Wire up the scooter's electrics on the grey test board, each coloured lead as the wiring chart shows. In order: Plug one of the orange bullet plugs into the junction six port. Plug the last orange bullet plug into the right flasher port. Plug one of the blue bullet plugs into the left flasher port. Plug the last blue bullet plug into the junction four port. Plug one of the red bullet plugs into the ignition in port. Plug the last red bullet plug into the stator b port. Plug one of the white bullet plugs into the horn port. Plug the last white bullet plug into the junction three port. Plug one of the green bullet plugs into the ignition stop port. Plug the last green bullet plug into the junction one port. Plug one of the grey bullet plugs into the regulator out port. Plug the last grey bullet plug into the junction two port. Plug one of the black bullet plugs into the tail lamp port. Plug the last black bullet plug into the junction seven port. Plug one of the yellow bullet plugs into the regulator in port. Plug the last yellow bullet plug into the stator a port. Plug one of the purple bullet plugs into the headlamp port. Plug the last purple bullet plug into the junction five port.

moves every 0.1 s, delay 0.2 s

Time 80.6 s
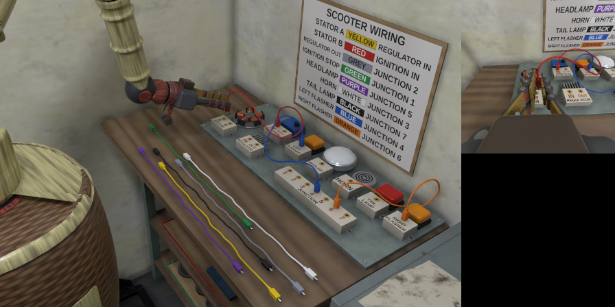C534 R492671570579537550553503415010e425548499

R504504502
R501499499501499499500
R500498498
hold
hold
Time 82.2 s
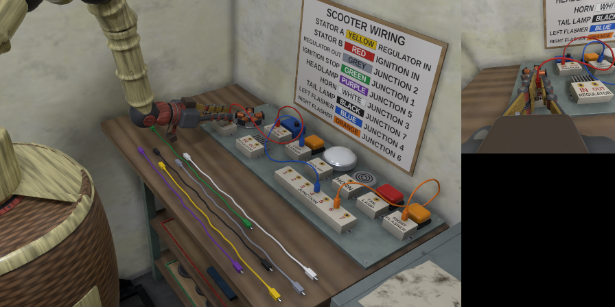C534 R493682571580531552553506415011e427562502

R498514498
R499508498
R499503498
R500497499
R500496499
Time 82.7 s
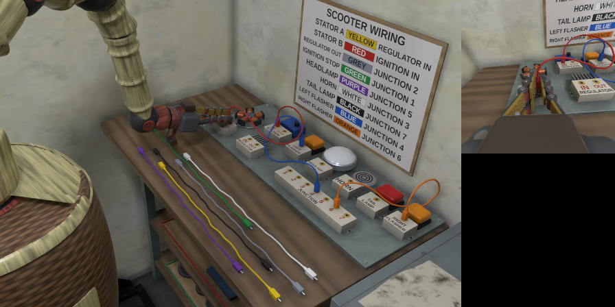C534 R493683571580530552553506416011e427565502

hold
hold
hold
R499498499
R499500499501500500510
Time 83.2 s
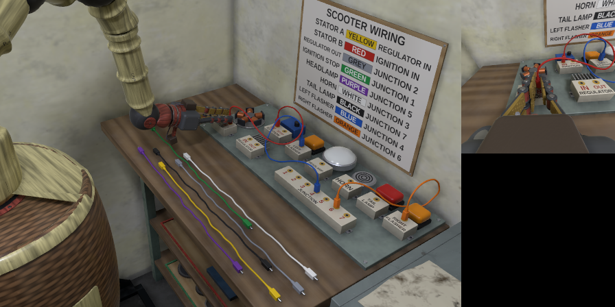C534 R493683571579532552554505416011e427562502

hold
hold
R500500499
hold
hold
R498497496499500500500
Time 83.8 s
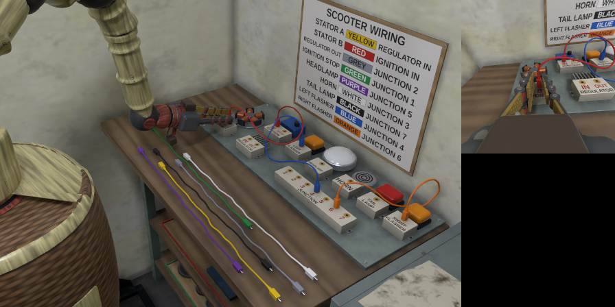C534 R493684572579532552554506416021e427563502

R488490487497499501500
R478484479494497502500
R479481478492492504500
R487484480491488506500
R495486482490486507500
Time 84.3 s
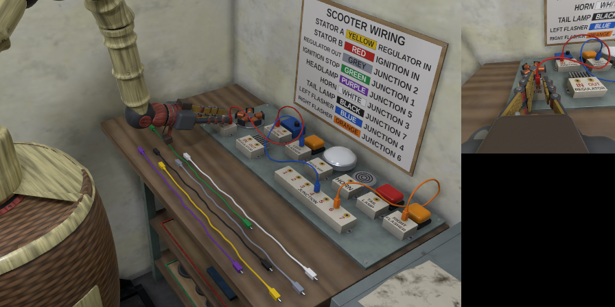C534 R487680566577536553556502417021e425553500

R497487481490485507500
R497486480490484508500
R498485477490484508500
R500484473490484508500
R502484469490484508500
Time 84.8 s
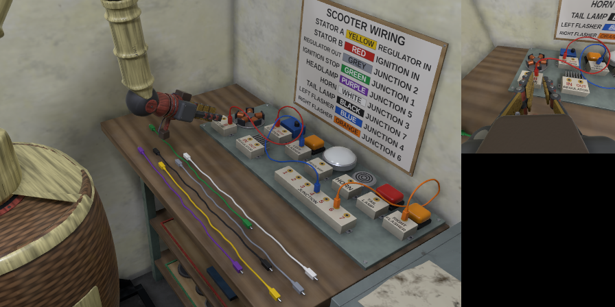C534 R484673557556555562576497435021e435533487

R505484464489485507500
R508485460487486506500
R511486457486486504500
R513488455485487502500
R516492453484488499500
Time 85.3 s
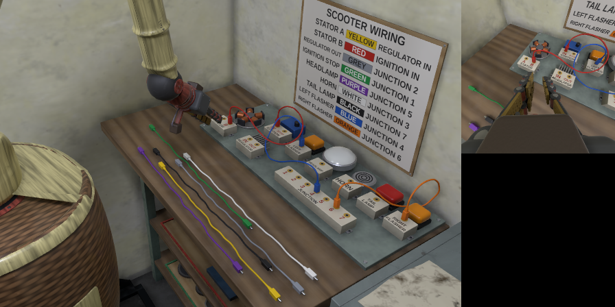C534 R486666540532572561590496457021e445515470

R517494452483489498500
R519496453482490497500
R520498454482490495500
R520500455483490494500
R519502455483491494500
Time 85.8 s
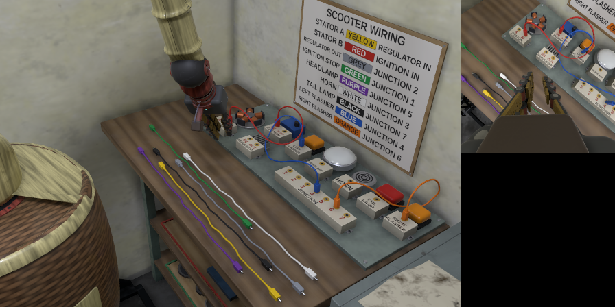C534 R494663517523587544597484479021e450506458

R520503456483491495500
R520504457483491495500
R521506458482490495500
R521507458482490495500
R521507459483490495500
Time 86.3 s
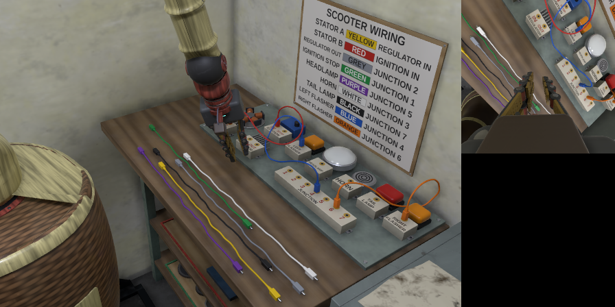C534 R504666495526594522596473503021e452507451

R521508460483490496500
R521509461483490498500
R521511461482489499500
R522512460482489501500
R523511461483490503500
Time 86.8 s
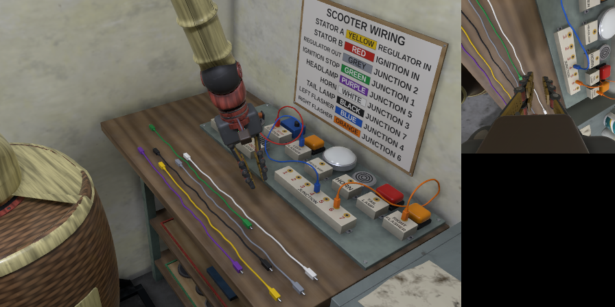C534 R515671474528596499592473529021e457513448

R522513459484491505500
R522514459484490507500
R522516459486491511500
R523517461488493512500
R518516468492496510500
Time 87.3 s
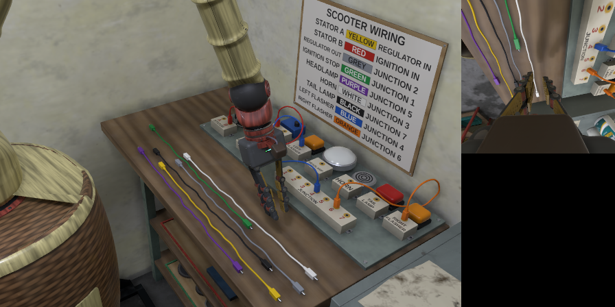C534 R527678454522595476586493551021e471521446

R512511477496499506500
R505504487
R500500495
hold
hold
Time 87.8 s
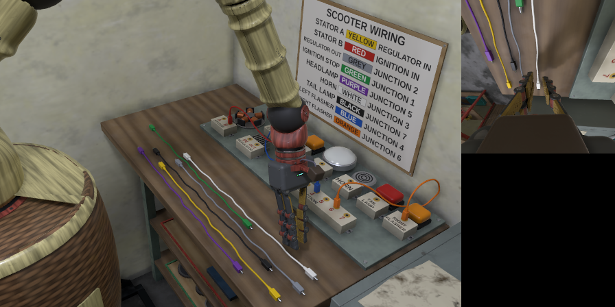C534 R534685442510594469583509555021e479528442

R509509485500499500500
R517518471500498499500
R515522471
R508517483
R502511494
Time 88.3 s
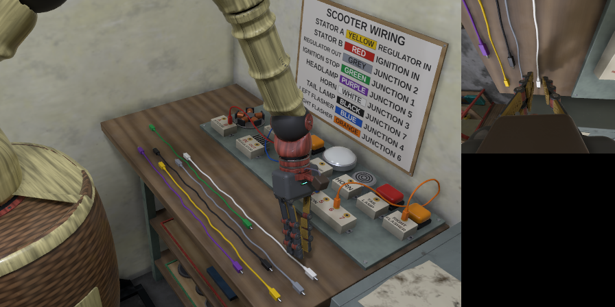C534 R538690435511594469583509556021e484534438

R498507499
R498503500
hold
R498502500500500500479
hold
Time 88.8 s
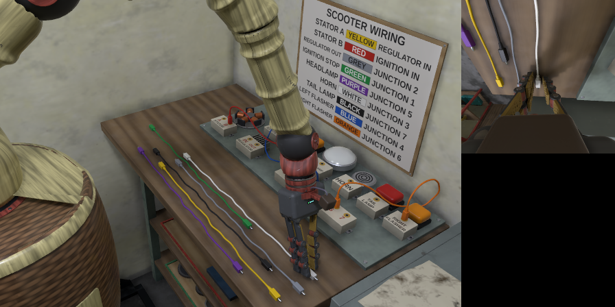C534 R540694432512594469582508556021e485537437

hold
R499503500
hold
R501502502
hold
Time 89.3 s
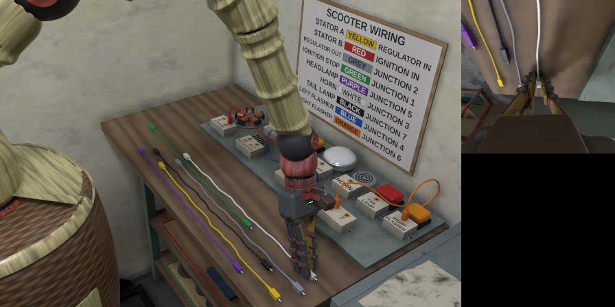C534 R539694432511594468582509556012e485537437

hold
hold
hold
R502491503502502496500
R503480505503504494500
